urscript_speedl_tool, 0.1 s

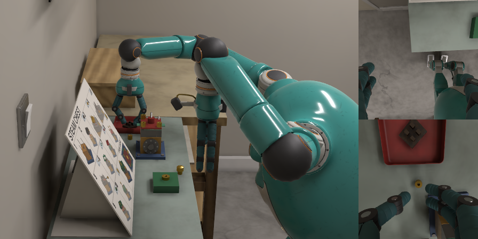R -132 722 1822, 1 100 0, 100 -1 3, 22, tips 0 -20 145, 12 19 147, -12 19 147. L 83 572 1262, 0 100 1, 4 -1 100, 126, tips 0 75 145, 12 -74 147, -12 -74 147. Camera 792, 2 36 93, 100 -4 0

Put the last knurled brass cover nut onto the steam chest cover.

speedl(in_tool([0.000, -0.005, 0.087, -0.04, 0.01, -0.19]), a=5) # right
rq_move(210) # right
set_thumb([0.000, 0.000, 0.000]) # right
set_index([0.000, 0.000, 0.000]) # right
set_middle([0.000, 0.000, 0.000]) # right
speedl(in_tool([0.000, 0.000, 0.000, 0.00, 0.00, 0.00]), a=5) # left
rq_move(0) # left
set_thumb([0.000, 0.000, 0.000]) # left
set_index([0.000, 0.000, 0.000]) # left
set_middle([0.000, 0.000, 0.000]) # left
